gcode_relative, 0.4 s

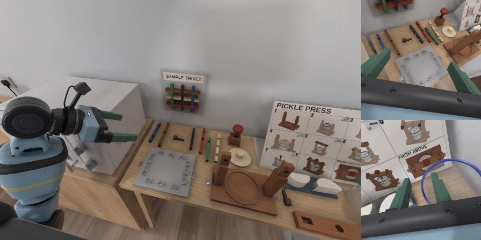R 535 -556 108, 80 -21 -56, -25 -97 0, 39. L 448 262 286, 62 -53 -58, -64 -77 1, 110. Base. Camera 161 19 591, 75 17 -64, 22 -98 0

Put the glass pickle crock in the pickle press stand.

T1 G91 G1 X10.4 Y-2.7 Z-27.2
